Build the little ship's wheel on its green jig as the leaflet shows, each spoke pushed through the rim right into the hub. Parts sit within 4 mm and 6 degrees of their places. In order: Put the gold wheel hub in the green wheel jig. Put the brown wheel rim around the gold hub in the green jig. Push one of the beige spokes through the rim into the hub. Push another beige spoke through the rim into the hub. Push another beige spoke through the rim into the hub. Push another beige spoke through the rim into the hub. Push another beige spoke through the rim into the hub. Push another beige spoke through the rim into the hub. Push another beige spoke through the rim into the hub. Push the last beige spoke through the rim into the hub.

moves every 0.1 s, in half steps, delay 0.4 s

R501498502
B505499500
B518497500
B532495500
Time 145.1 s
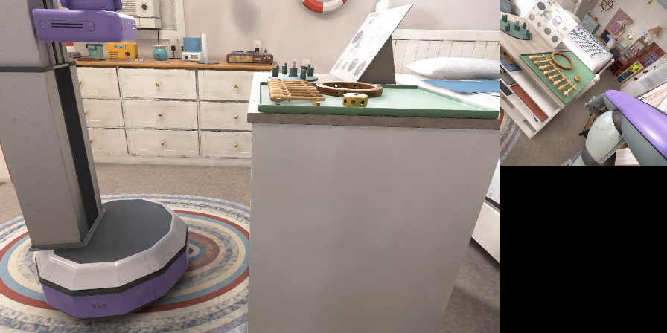C523 R455478412500600500599500513093t515490622i521603619m504605623r487605619l472601598e418432427

B541494500
B542494500
R498500501 B532495500
B517498500
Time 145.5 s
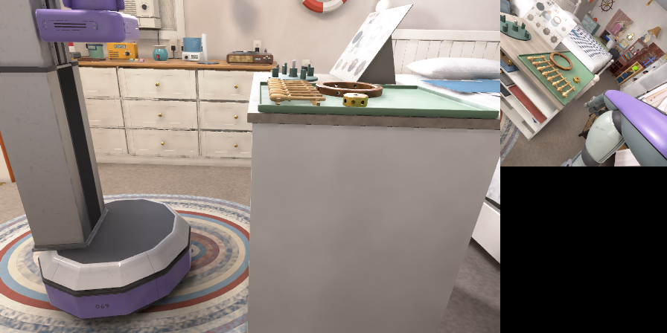C523 R462478412500600500599500513093t515490622i521603619m504605623r487605619l472601598e426432427

hold
hold
hold
hold
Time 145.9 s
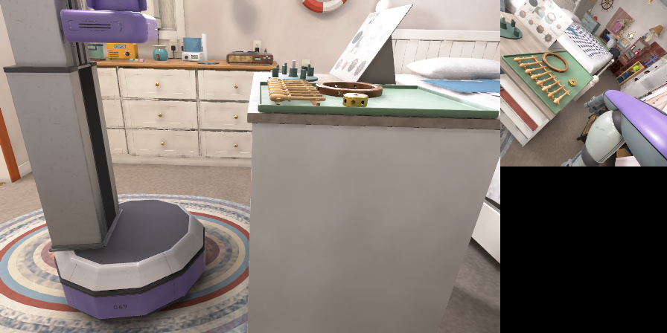C523 R477478411500600500599500513093t515490622i521603619m504605623r487605619l472602598e439432427

R514504506497504499500t500503500i500498501m500497500r500497500l500498501
R529512512497508499500t500506500i500495502m500494500r500494500l500496502
R553524520t500509500i500492502m500491500r500491500l500494503
R579536527503502501500t500510500i500491502m500490500r500490500l500494503
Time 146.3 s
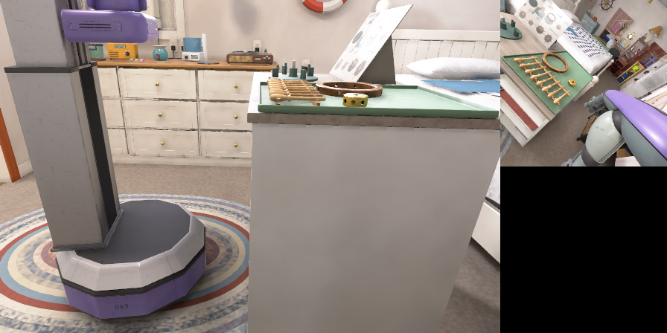C523 R476478412500600500599500513093t515490622i521603619m504605623r487605619l472602598e439432427

R600544535t500509501i500496501m500498500r500495500
R609550539500504500500t500501500i500497501m500499500r500501500l500504498
R613552542499508498500t500501500m500498500r500499500l500503499
R613550542499508498500l500497501
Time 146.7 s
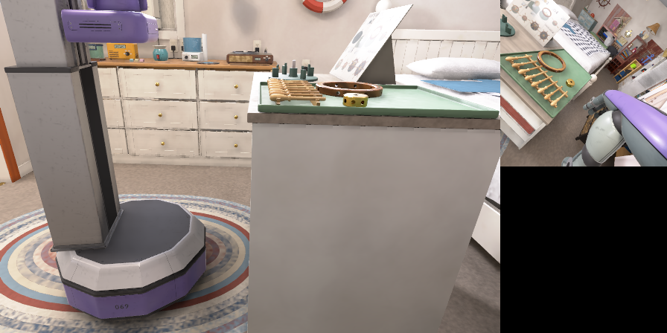C523 R486483415500600500600500509081t515499622i521595621m504596623r488596620l472595602e447436431

R615550541499508498500
R615550541499506498500m500499500
R613552542499506498500l501498501
R612550540499508498500l501498501
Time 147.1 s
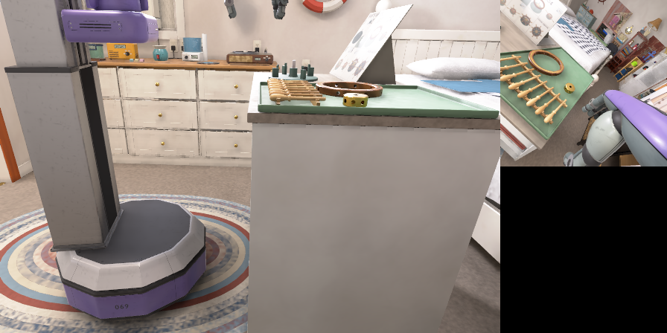C523 R508493423499600501600501505075t515503622i521592622m504593623r488594620l472596601e466445438

R614552539499508498500l500499500
R614552539499508498500l500501500
R612552540499508498500
R610550541499508498500
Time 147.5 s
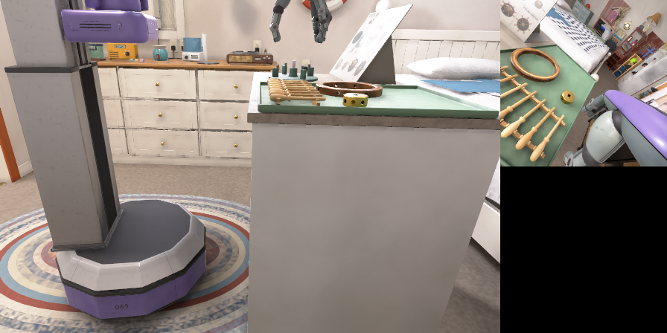C523 R532504431499600500600501500074t515503622i521592622m504592623r488593620l472591603e486454445

R599554535499506498500
R581556528499504498500
R553552520
R528542511499502498500
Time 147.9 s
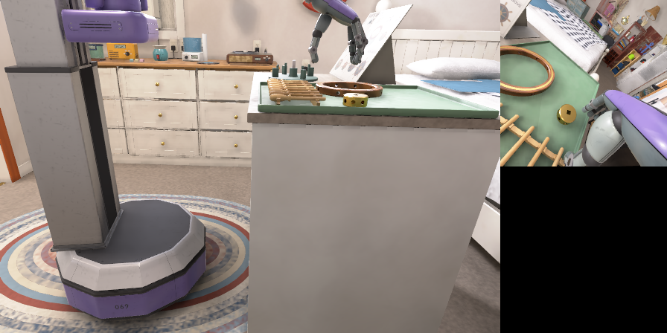C523 R555515440499600500600501495074t515503622i521592622m504592623r488593620l472592603e507463452

R509524504
hold
hold
hold
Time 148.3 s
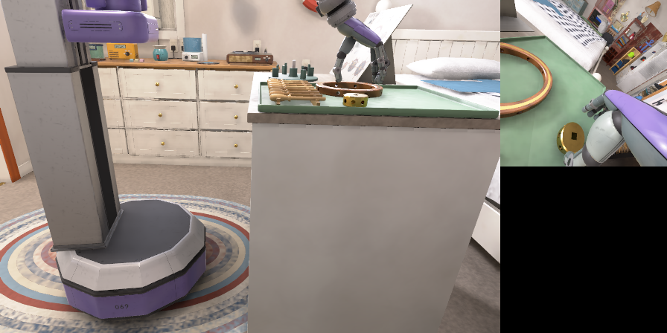C523 R567526444499600500600501493074t515503622i521592622m504592623r488593620l472592603e518472456

hold
R500498500
hold
hold
hold
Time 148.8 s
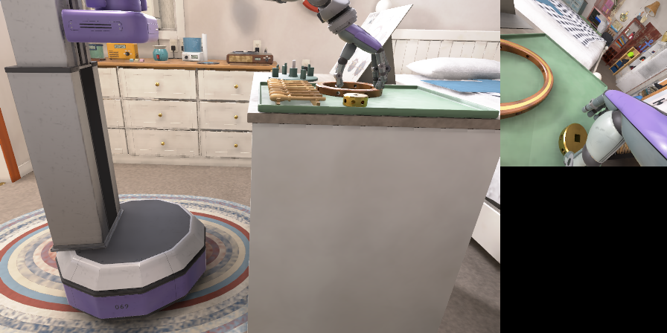C523 R568527444499600500600501492074t515503622i521592622m504592623r488593620l472592603e518473456

hold
hold
R496496502
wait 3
R494504492
R488510486499502498500
R489524488
R494534496
R498534501
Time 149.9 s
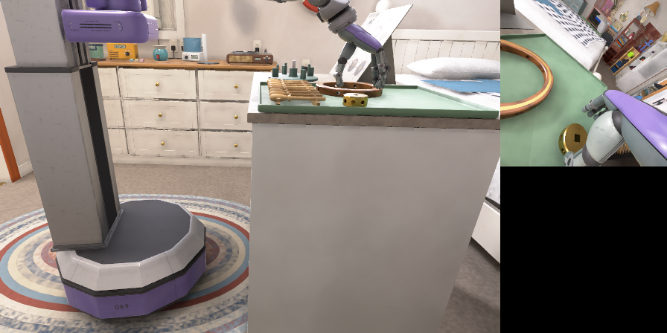C523 R567527444499600500600501492074t515503622i521592622m504592623r488593620l472592603e518473456

R498524501
R498512501
hold
hold
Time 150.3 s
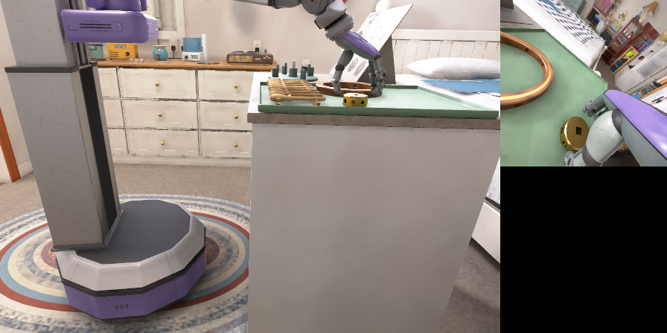C523 R566533442500600500600500492074t515503622i521592622m504592623r488593620l472592603e517479454

hold
Rt500503500i500497501m500497500r500497500l500497501
Rt500504500i500495501m500495500r500496500l500496502
Rt500504500i500495501m500495500r500496500
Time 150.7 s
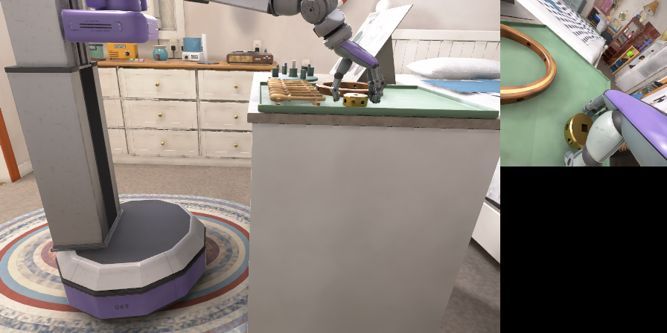C523 R566535442500600500600500492074t515503622i521592622m504592623r488593620l472592603e517480454

Rt500503500i500495500m500495500r500496500l500498501
Rt500502500m500495500r500496500l500496501
Rt500502500i500497500m500495500r500496500l500496501
Rt500503500i500495500m500495500r500496500
Rt500503500i500494500m500495500r500496500
Rt500504500m500500499r500495500
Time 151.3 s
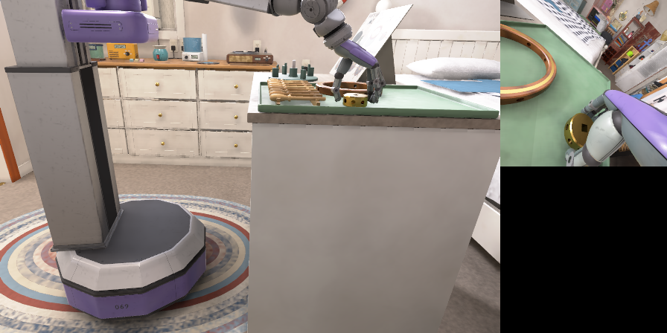C523 R566535442500600500600500492063t515508622i521585623m504586623r488587620l472588605e517480455

Rt500504500i500502500m500501500r500495500
R498498501t500503499i500498500m500498500r500494500l500499501
Rt500510498i500492500m500495500r500495500l500496501
Rt501519496i499488499m500493499l500493502
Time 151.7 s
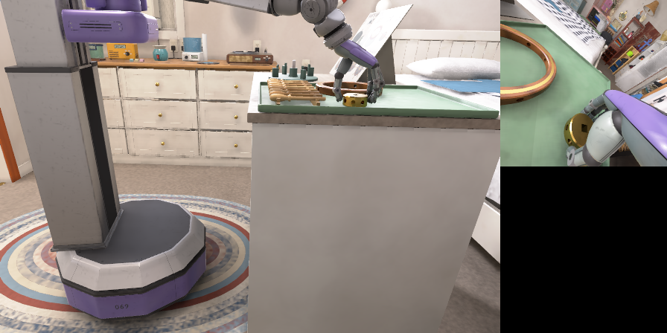C523 R566535442500600500600500492055t515511622i521581623m504581623r488582620l472584606e517480454

Rt501521496i499488499m500493499
R500486500t501522496i499487499m500492499r500499500l500496501
R500466500m500491499r500498500l500497500
R499436503
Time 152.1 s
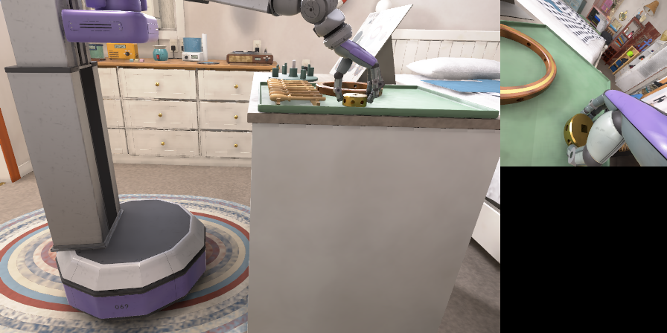C523 R566535442500600500600500492052t515513622i521580623m504581623r488576620l472582606e517480455

R496408511l500499500
R495406530500502500500
R490428556500504500500
R487456585500506500500
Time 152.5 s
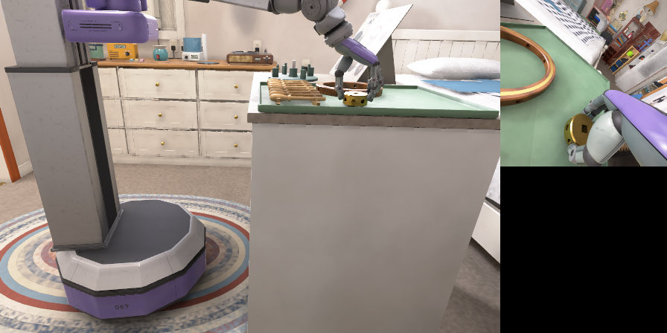C523 R566531442500600500600500491051t515514622i521580623m503580623r488574620l472576607e517475455

R483478609500508500500
R482490623502508499500
R481494626502508499500
R483494625501508502500
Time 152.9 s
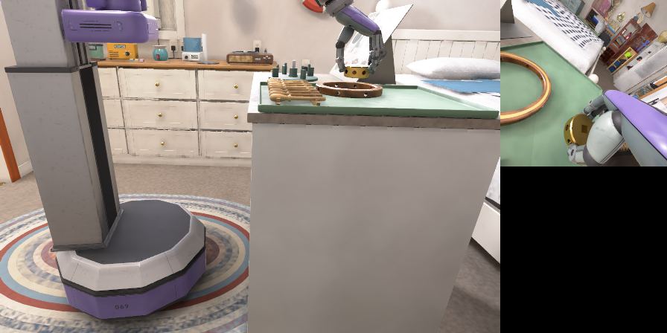C523 R565516450500600499599500490051t515514622i521579623m503580623r488574620l472575607e514463465

R483494627501508502500
R483494625500508500500
R482494623500508500500
R482494623502508499500
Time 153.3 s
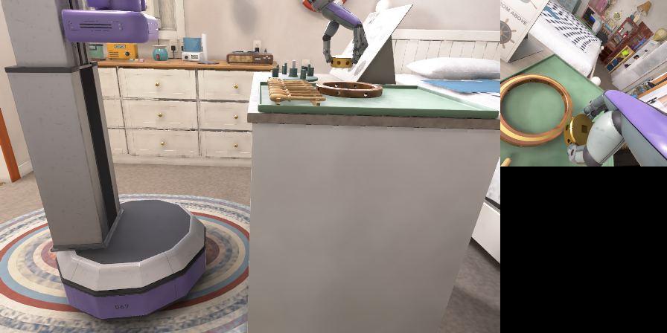C523 R561514474500600500599500484051t515514622i521579623m503580623r488574620l472575607e509462488

R483494625502508499500
R483494625501508502500
R483494625501508502500
R482494623500508500500
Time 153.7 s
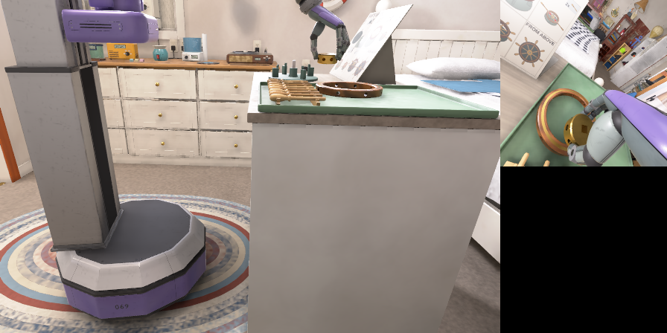C523 R558514500500600499597500478051t515514622i521579623m503580623r488574620l472575607e505462512

R482494623502508499500
R482494623502508499500
R482494623503508501500
R483492625501510502500
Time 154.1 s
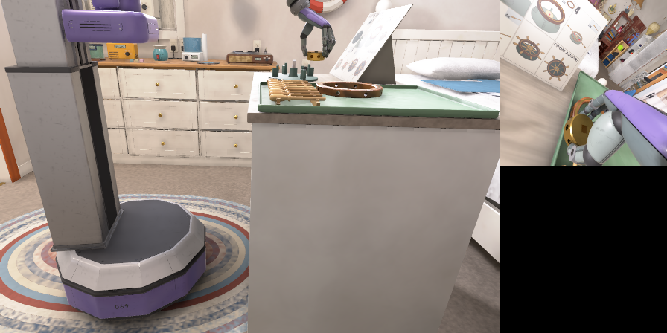C523 R554513526500600499596500471051t515514622i521579623m503580623r488574620l472575607e501461534

R483492625501510502500
R483496618500508500500
R484500611502506499500
R485506590502506499500
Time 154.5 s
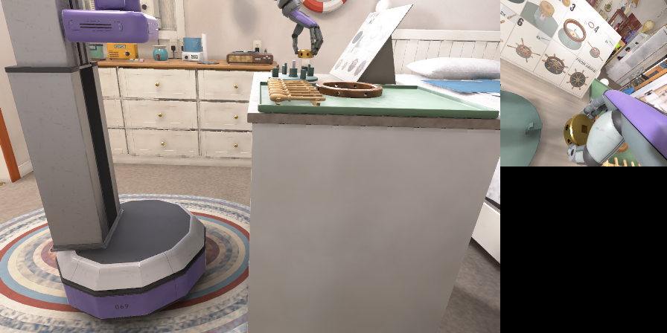C523 R550513552500600500594500465051t515514622i521579623m503580623r488574620l472575607e498461557

R489510562
R494510532
hold
hold
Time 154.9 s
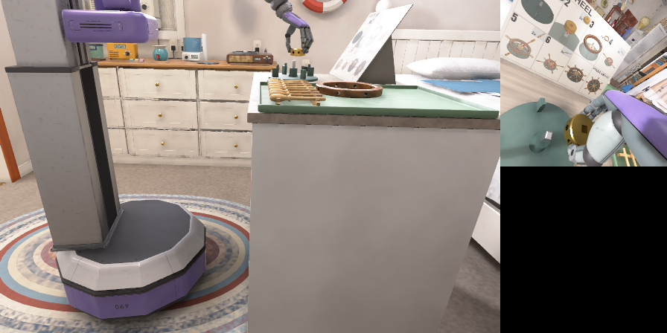C523 R547513576500600499592499460051t515514622i521579623m503580623r488574620l472575607e496462577

hold
hold
hold
hold
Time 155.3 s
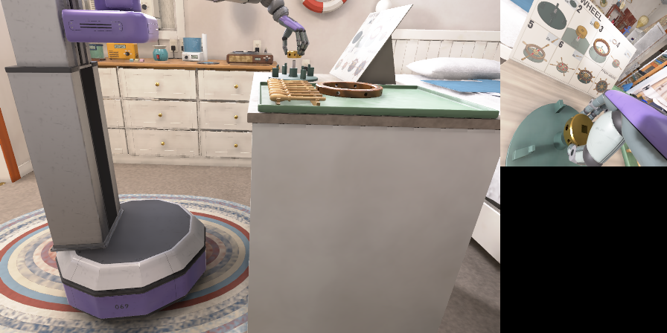C523 R546516582500600500591500459051t515514622i521579623m503580623r488574620l472575607e496463580

Rt500521495m502491498
hold
hold
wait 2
R498494496
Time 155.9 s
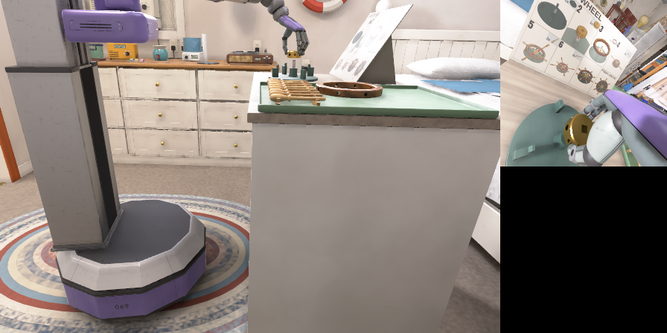C523 R546515582500600500591500459051t515514622i521579623m504580623r488574620l472575607e496463580

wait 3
R499500498495502503500
R501504497491502505500
R501506497494502505500
R498508496
R498510496498500501500t502521496
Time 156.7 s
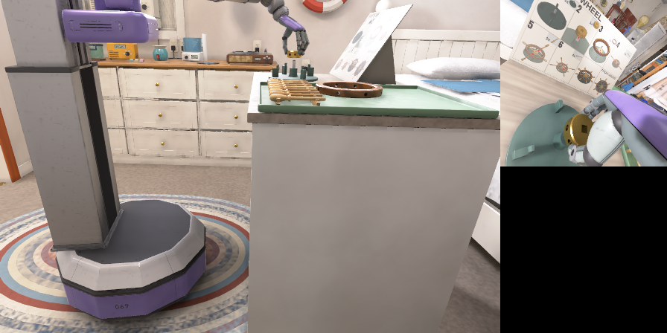C523 R546515582500600500591500459051t515514622i521579623m504581623r488574620l472575607e496463581

R498510496
R499512498
R497516499
R499518498
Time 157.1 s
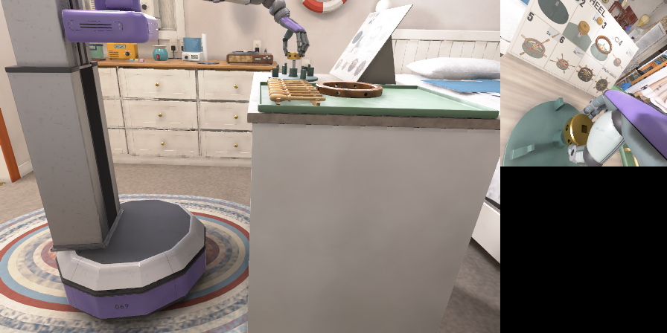C523 R546518582497600496591501458051t515514622i521579623m504581623r488574620l472575607e498465582

R499518498
R498518496
R496514497
R498506496
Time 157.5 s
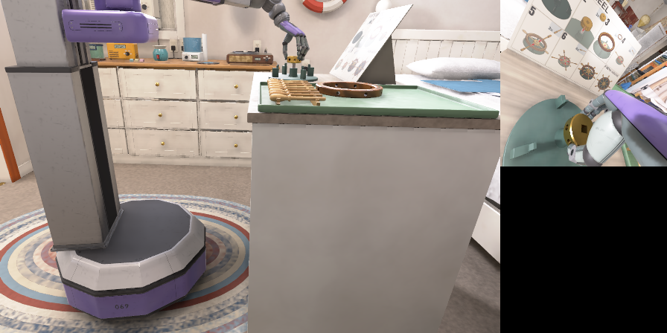C523 R546522582497600495591500458051t515514622i521579623m505580623r488573620l472575607e498468582

hold
hold
R499498498t500511499i499494500m500496499
Rt499500500i499500500m500501500
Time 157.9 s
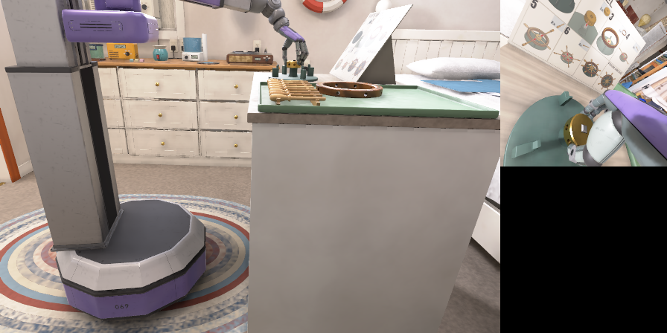C523 R546526582497600495591500458051t515514622i521579623m505580623r488573620l472575607e498471582

R499496498t500499500i500501500r500501500l500501500
R498492496
R499474494t500499500i500501500m500501500r500502500l500502500
R498454487500498500500i500501500r500502500l500502500
R503442465501490497500t500495499i500505500m500505500r500506500l500505499
R505446435501482497500t500493499i500508499m500507499r500511500l500509498
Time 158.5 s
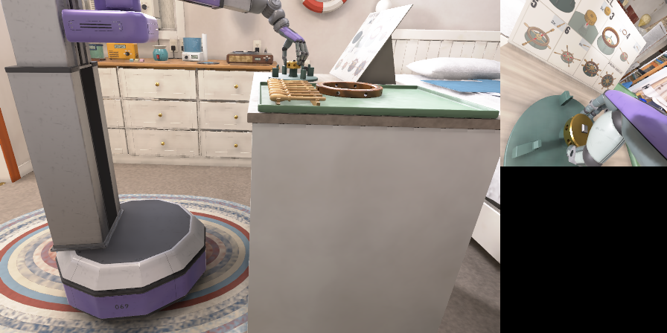C523 R546525582497600495591500458055t515512623i521581623m504582623r488574620l472576607e498471582

R508470400500472496500m500507499r500514500l500511497
R511494376500464496500i500504500m500504500
R512506364502460495500l500505498
R513506357501460493500
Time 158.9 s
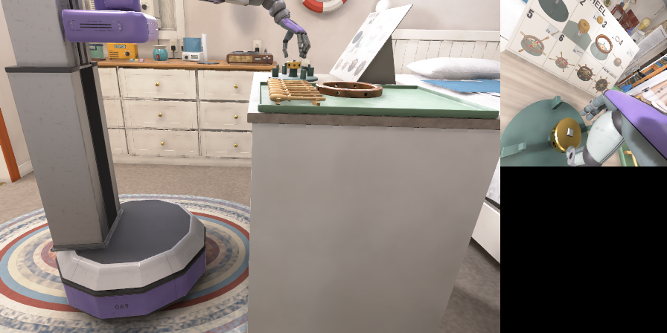C523 R547515575499600495593500464064t515507622i521586623m504586623r488581620l472582606e497463575

R511506358501460493500t500501500
R512508360501460493500
R514508359502460495500
R514508359502460495500
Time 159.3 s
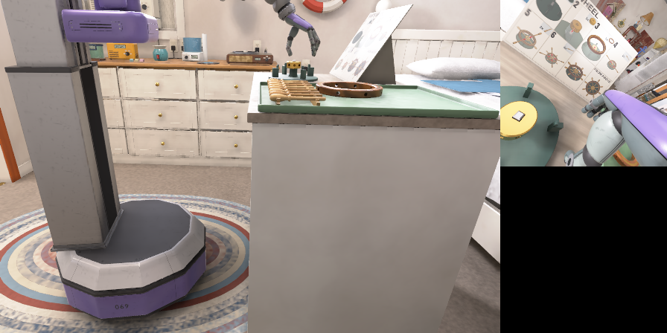C523 R550515549503600496599496490071t515504622i521590623m504590623r488590620l472590604e496464547

R514506359504460494500
R515506360504460494500
R515506360502460495500
R512510364503460496500
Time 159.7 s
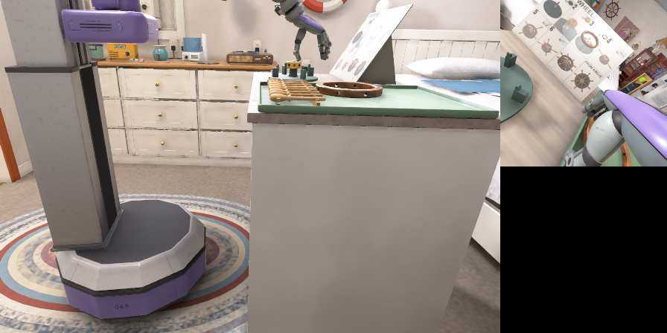C523 R554517520507600500598493519070t515505622i521590623m504590623r488591620l472591604e499466516

R509522385503466496500
R509534411503474496500
R504540446502486499500
R501538475500494500500
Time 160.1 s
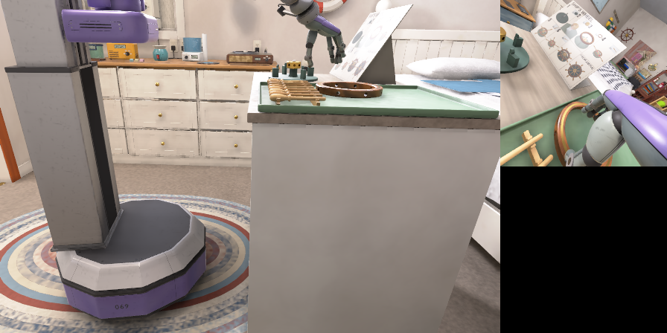C523 R557519492511599505588488545070t515505622i521590623m504590623r488591620l472591604e506469484

R499524494
hold
hold
hold
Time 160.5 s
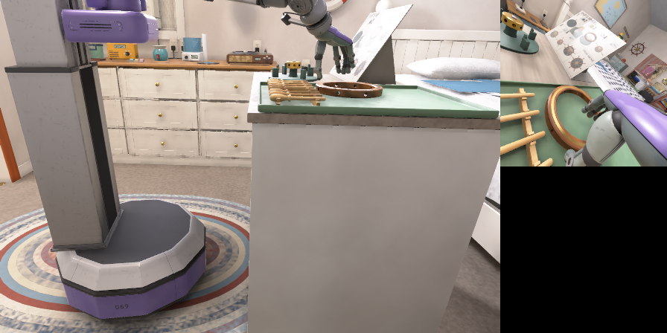C523 R558527479511599508582486556070t515505622i521590623m504590623r488591620l472591604e510477469

hold
hold
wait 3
R499500503
hold
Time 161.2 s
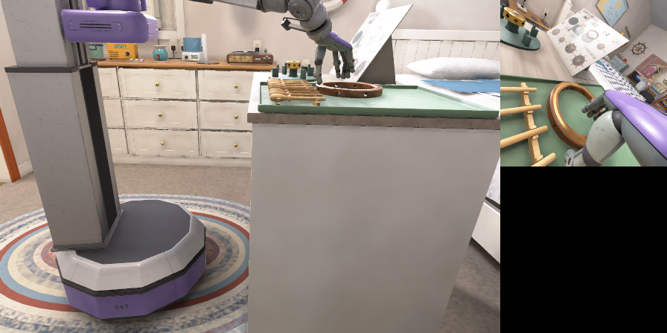C523 R558528479511599508582486556070t515505622i521590623m504590623r488591620l472591604e510478469

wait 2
R498504501t500502500i500497500m500497499r500498500l500497501
R498514501t500506500i500493500m500493499r500494500l500494502
R498526501t500509500i500491500m500491500r500491500l500491503
R498532501t500510500i500490500m500490500r500490500l500490502
R498528501t500508500m500490500r500490500l500496501
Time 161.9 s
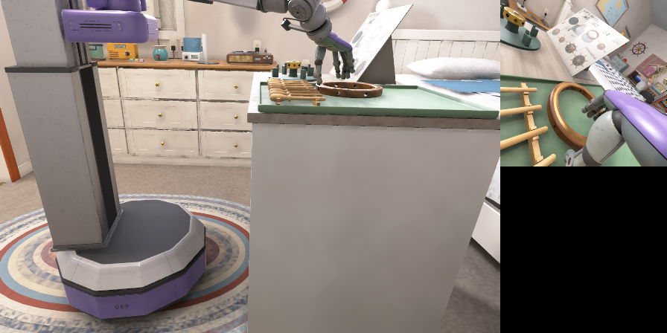C523 R558528479511599508582486556069t515506622i521589623m504590623r488590620l472590604e510478469

R498520501t500505500i500494500m500495500r500496500l500497501
R498510501t500505500i500496500m500497500r500496500l500497501
Rt500499500i500496500
Rt500495500i500500501l500499500
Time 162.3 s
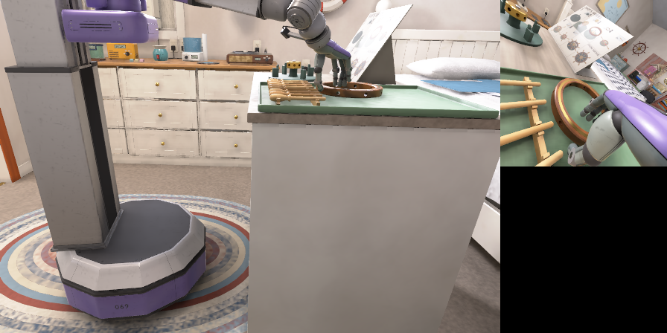C523 R558534479511599508582486556046t515516622i521578623m504578623r488579620l472579607e511483469

Rt499498500i500500501l500499500
Ri500500499m500501500
Rt500509499i500495499m500498500
Rt501516497i500490498m500495499r500492500l500493500
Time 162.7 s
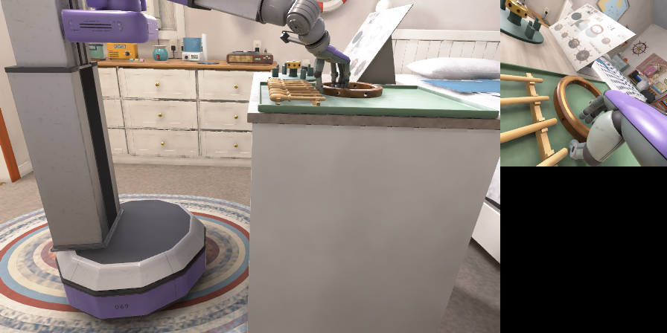C523 R558536479511599508582486556041t515518622i521574623m504575623r488575620l472577607e510484469

Rt502521495i499487498m500493499
Rt501517495i499489498m500494499r500493499l500494500
Rt499492502i500506501m500500501r500498499l500497500
Rm500499501l500495500
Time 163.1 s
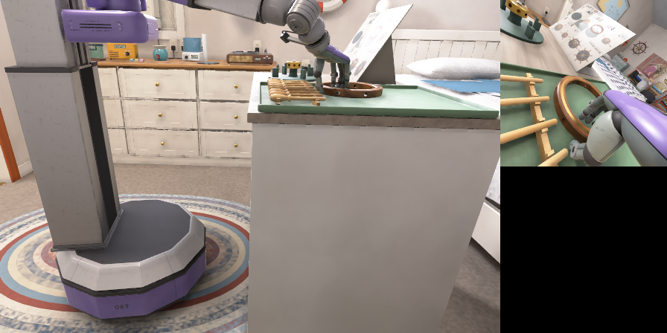C523 R558536479511599508582486556031t515525621i521569622m504573622r488573620l472574607e510484469

Rm500498501r500499500l500494500
Rt500496501m500496500
Ri500501500m500496500l500496500
Ri500501500m500496500
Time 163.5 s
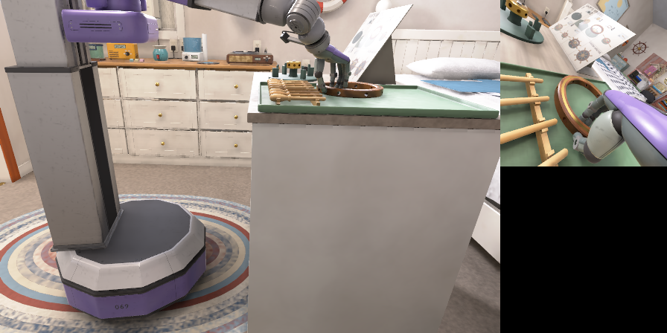C523 R558536480511599508582486556027t515527621i521569623m504569622r488568619l472567607e510484469

Ri500501500m500496500l500497500
Rt500503500m499500500r500499500l500502500
Rt501512498i500495500m500499499r500498499l500504500
Rt502519495i500491499m500497498r500497499
Rt502521493i500488498m500493498r500497499l500501500
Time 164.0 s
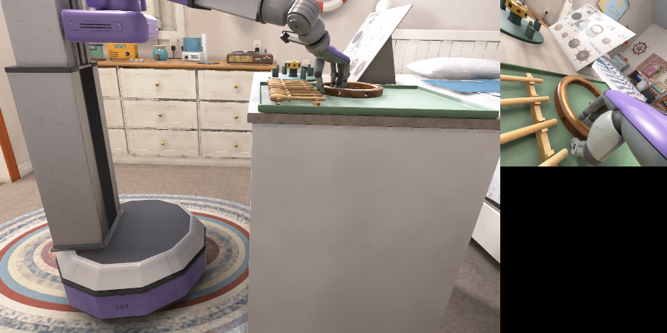C523 R558536480511599508582486556030t515523622i521571623m504563623r488568620l472561608e510484469

Rt501514495i500493498
Rm500492498
Rt500514495i500493498m501491497l500498500
Rt500512496i500494499m501492497
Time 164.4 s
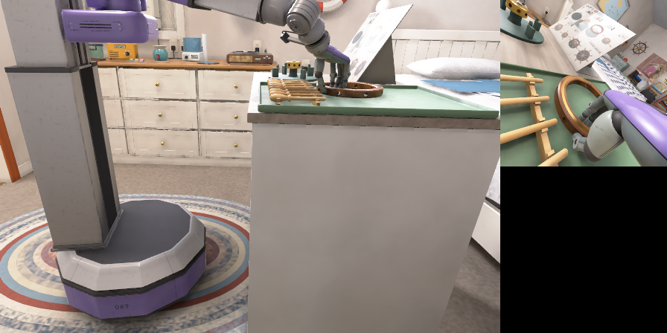C523 R558536479511599508582486556017t516532620i521565622m504564623r488566619l472564608e510484469

Rt500514495i500493499
Rt499510497i500497500m500493498
R498486501
R498466501
R499440503t499511497i500495499m500492498l500499500
R498412505
R494406519500496500500t499512496i500493498m500491496l500498500
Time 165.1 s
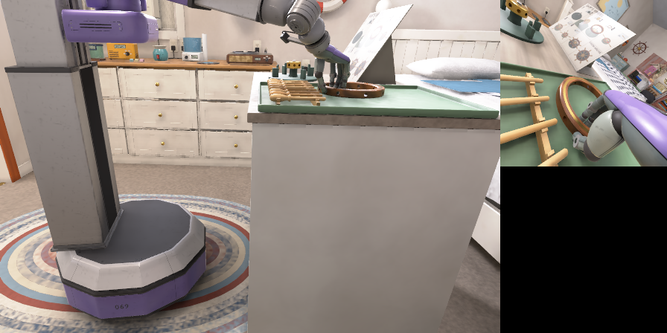C523 R558536479511599508582486556017t516532621i521565622m504563623r488566619l472562608e510484469

R488418542501490497500t500515495i499491498m501491496
R481448570501484497500t500517494i499490498m501490496
R476474595503480496500t500518494m501490496
R472490613504478498500
